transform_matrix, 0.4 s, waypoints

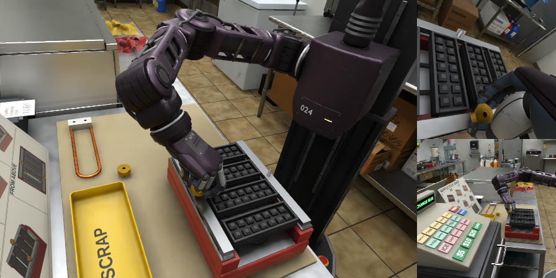R 529 -21 116, 0 0 -100, -45 90 0, 24, tips 15 20 104, 20 56 105, 6 57 105, -8 35 48, -18 34 43. Base. Camera 796 207 484, -62 -51 -60, -70 71 11
matrix: -0.895 -0.445 0.003 0.529 -0.445 0.895 -0.003 -0.021 -0.001 -0.003 -1.000 0.116; gripper: 0.024; thumb: 0.015 0.020 0.104; index: 0.020 0.056 0.105; middle: 0.006 0.057 0.105; ring: -0.008 0.035 0.048; little: -0.018 0.034 0.043
base: 0.000 0.000 0.000

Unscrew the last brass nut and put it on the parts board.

matrix: -0.889 -0.457 0.001 0.530 -0.457 0.889 -0.001 -0.021 -0.001 -0.001 -1.000 0.116; gripper: 0.040; thumb: 0.013 0.014 0.104; index: 0.020 0.065 0.105; middle: 0.006 0.065 0.105; ring: -0.008 0.034 0.054; little: -0.018 0.033 0.046
base: 0.000 0.000 0.001
